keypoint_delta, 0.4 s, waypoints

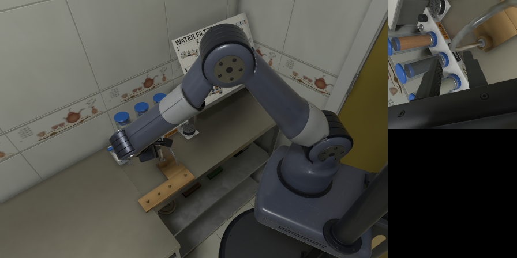R -156 636 574, 15 73 67, 28 62 -73, 34. Base. Camera 1614, -2 71 71, 100 3 0

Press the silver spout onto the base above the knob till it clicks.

R502507507499500500499501500 B500500500
